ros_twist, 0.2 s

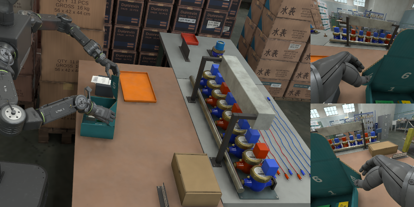R 551 -192 1031, 27 70 -67, 93 -37 -1, 24, tips 15 22 104, 17 60 106, 3 57 106, -11 56 102, -24 53 92. L 558 144 1030, 24 -70 -67, -94 -33 1, 23, tips 14 -23 104, 13 -60 105, 2 -57 105, -11 -55 102, -24 -55 92. Base. Camera 526 -1578 2053, 14 82 -55, 98 -5 18

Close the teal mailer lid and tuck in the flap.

right_twist: {linear: {x: 0.091, y: -0.061, z: 0.002}, angular: {x: 0.00, y: 0.02, z: 0.64}}
right_gripper: {position: 0.055}
right_thumb: {thumb_x: -0.002, thumb_y: -0.042, thumb_z: -0.001}
right_index: {index_x: 0.004, index_y: 0.047, index_z: -0.004}
right_middle: {middle_x: -0.001, middle_y: 0.056, middle_z: 0.000}
right_ring: {ring_x: 0.001, ring_y: 0.036, ring_z: 0.004}
right_little: {little_x: -0.005, little_y: 0.067, little_z: 0.000}
left_twist: {linear: {x: 0.092, y: 0.057, z: -0.001}, angular: {x: -0.02, y: 0.00, z: -0.67}}
left_gripper: {position: 0.055}
left_thumb: {thumb_x: 0.002, thumb_y: 0.040, thumb_z: 0.001}
left_index: {index_x: 0.010, index_y: -0.056, index_z: 0.001}
left_middle: {middle_x: 0.001, middle_y: -0.059, middle_z: 0.000}
left_ring: {ring_x: 0.006, ring_y: -0.031, ring_z: 0.002}
left_little: {little_x: -0.005, little_y: -0.077, little_z: -0.004}
cmd_vel: {linear: {x: 0.000, y: 0.000}, angular: {z: 0.00}}
